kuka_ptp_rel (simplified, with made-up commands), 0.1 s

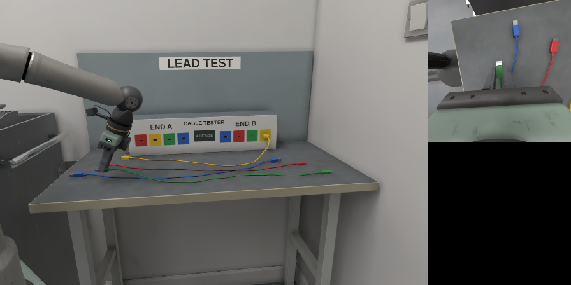R joints -75 57 -73 105 -107 -89 30, 434 296 52, -26 33 -90, 79 62 0, 15. Torso joints 426. Camera 13 -432 334, 78 57 -27, 59 -81 -2

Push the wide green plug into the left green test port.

PTP_REL {A1 1.00, A2 0.53, A3 -0.34, A4 -1.08, A5 1.32, A6 0.00, A7 3.35}
GRIP(0.0)
